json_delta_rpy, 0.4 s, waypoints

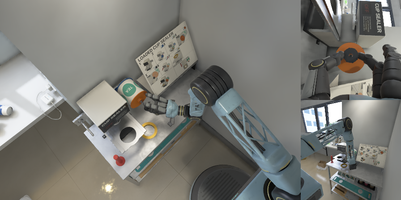R 793 113 189, 76 65 0, 1 -1 100, 34, tips 0 -30 174, 30 99 175, 0 28 177, -30 100 175. Base. Camera 361 377 1281, 38 -25 -89, -65 -75 -7

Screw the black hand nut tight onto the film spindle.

{"arm": {"position": {"x": 20.6, "y": 1.5, "z": 1.5}, "rotation": {"roll": 0.0, "pitch": 0.1, "yaw": -0.1}, "grip": 0.13, "thumb": {"thumb_x": 0.0, "thumb_y": 29.5, "thumb_z": -12.0}, "index": {"index_x": 0.0, "index_y": -0.2, "index_z": 0.1}, "middle": {"middle_x": 0.0, "middle_y": -46.4, "middle_z": -23.2}, "ring": {"ring_x": 0.0, "ring_y": -0.3, "ring_z": 0.1}}, "base": {"forward": -0.2, "left": 0.0, "turn_left": 0.0}}
